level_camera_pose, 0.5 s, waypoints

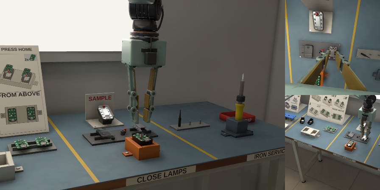R 6 286 1021, 0 100 -1, 91 1 41, 29. Camera 350, 1 21 98, 100 -4 0
R502572505500600499591501541029

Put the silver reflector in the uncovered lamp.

R502576505500600500591500541029
